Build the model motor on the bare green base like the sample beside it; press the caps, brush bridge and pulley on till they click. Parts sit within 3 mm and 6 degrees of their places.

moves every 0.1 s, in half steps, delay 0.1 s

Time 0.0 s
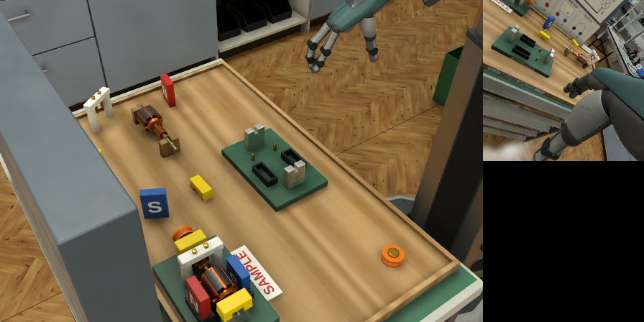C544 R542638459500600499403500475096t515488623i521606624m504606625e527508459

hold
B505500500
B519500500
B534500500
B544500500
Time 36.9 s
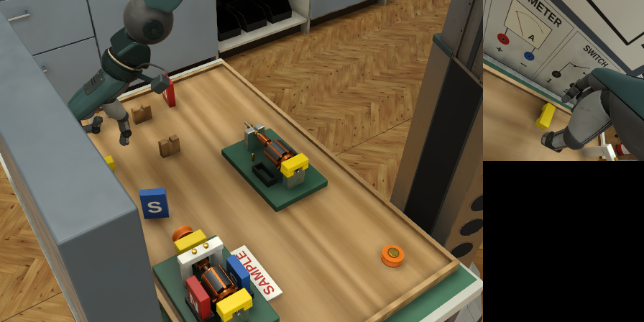C544 R434652418500600500406500467039t515510624i515584625m506544574e505525447

R493498493496500509500
hold
R500500500500500500500
R500500500
hold
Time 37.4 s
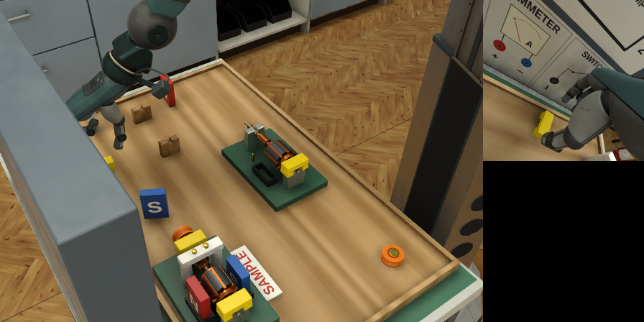C544 R431651416493600497406493467039t515510624i515584625m506544574e505527446

hold
R500504500504494501500
R500508500509490503500
R500514500509486504500
R502518502509486504500
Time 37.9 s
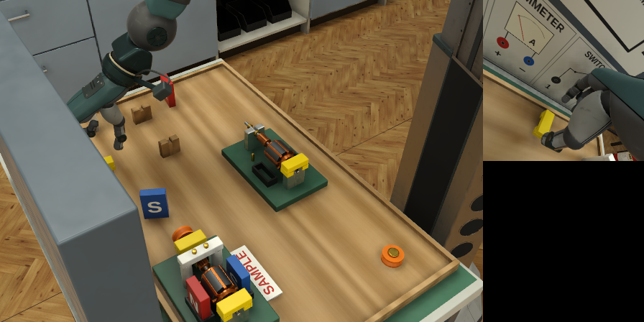C544 R431652416493600500407493463039t515510624i515584625m506544574e505528446

R502524502507492503500
R500526500502496502500
R500528500
R500526500
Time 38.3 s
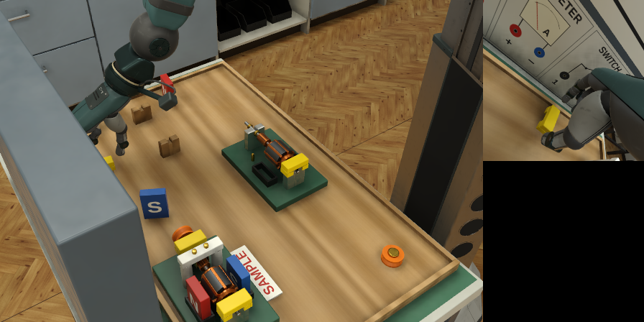C544 R432657416490599504410493457039t515510624i515584625m506544574e506532446

R500516500
hold
hold
hold
Rt500505500i500494500
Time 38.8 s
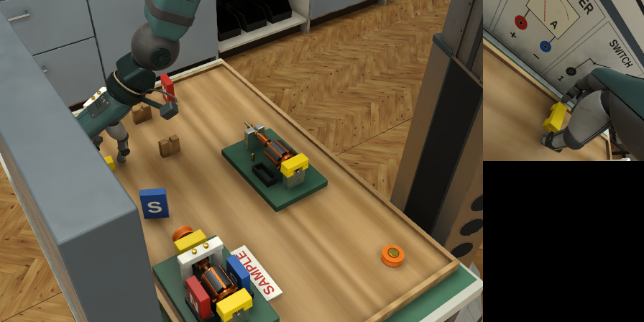C544 R432661416490599504410493457039t515510624i515584625m506544574e506536446

hold
Ri500494500
Rt500504500i500495500
Ri500495500
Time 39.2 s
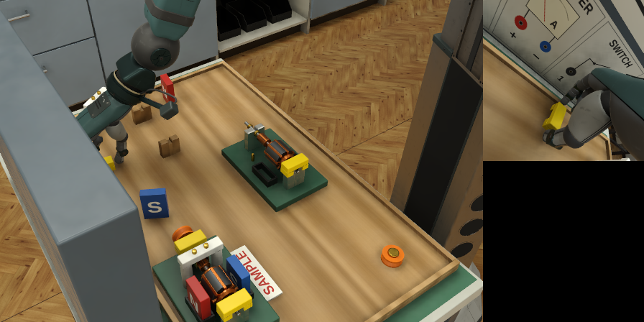C544 R432661416490599504410493457031t515514624i515578625m506544574e506536446

Rt500503500
Rt500504500i500496500
Rt500504500i500496500
Rt500504500
Rt500501500i500499500
Rt500505499i501494499m500500498
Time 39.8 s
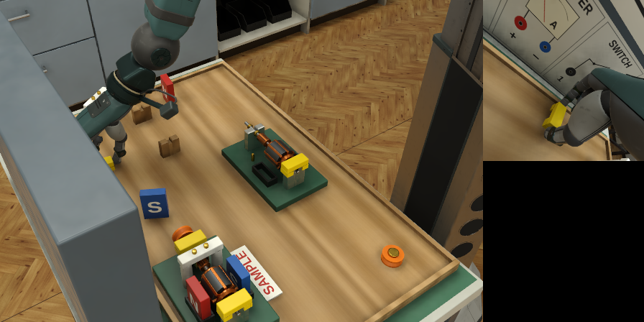C544 R432660416490599504410493457025t515518624i515574625m506544574e506536446

Rt500510498i501490498m500500497
R504488501t500511498i501488498m500500497
R511464502t501512498i501488498m500500497
R532448506500498502500m500500497
